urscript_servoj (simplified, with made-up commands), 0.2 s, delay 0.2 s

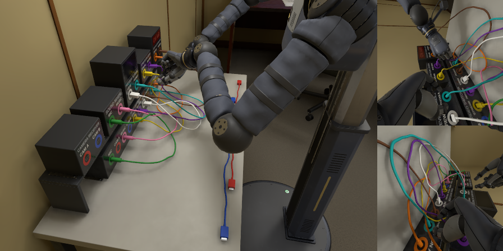R joints 53 55 -93 93 -22 0 23, 563 -200 91, 76 2 -65, -3 100 0, 11, tips 15 28 125, 15 65 126, 6 44 73, -10 40 66, -21 39 63. L joints 35 22 -65 113 0 -61 -15, 527 -18 203, 75 20 -63, -26 96 -1, 18, tips 14 -24 124, 15 -69 125, 6 -44 72, -10 -42 64, -22 -40 58. Torso joints 800. Base. Camera 267 829 673, 15 -78 -61, -98 -18 0
right: servoj([0.9230, 0.9617, -1.6219, 1.6271, -0.3799, 0.0038, 0.3992])
right: rq_move(225)
right: set_thumb([0.015, 0.028, 0.125])
right: set_index([0.015, 0.065, 0.126])
right: set_middle([0.006, 0.044, 0.073])
right: set_ring([-0.010, 0.040, 0.066])
right: set_little([-0.021, 0.039, 0.063])
left: servoj([0.6131, 0.3804, -1.1325, 1.9660, -0.0046, -1.0727, -0.2577])
left: rq_move(207)
left: set_thumb([0.014, -0.024, 0.124])
left: set_index([0.015, -0.069, 0.125])
left: set_middle([0.006, -0.044, 0.072])
left: set_ring([-0.010, -0.042, 0.064])
left: set_little([-0.022, -0.040, 0.058])
set_torso([0.800])
set_base([0.000, 0.000, 0.0000])

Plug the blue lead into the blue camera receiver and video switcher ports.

right: servoj([0.9072, 1.1479, -1.6290, 1.8428, -0.3754, -0.0504, 0.3934])
right: rq_move(229)
right: set_thumb([0.015, 0.029, 0.125])
right: set_index([0.015, 0.064, 0.126])
right: set_middle([0.006, 0.043, 0.074])
right: set_little([-0.021, 0.039, 0.061])
left: servoj([0.4550, 0.4435, -1.1027, 2.1767, -0.2273, -1.3228, -0.1295])
left: set_middle([0.006, -0.044, 0.074])
left: set_ring([-0.010, -0.041, 0.065])
left: set_little([-0.021, -0.039, 0.059])
set_base([0.000, 0.000, 0.0003])
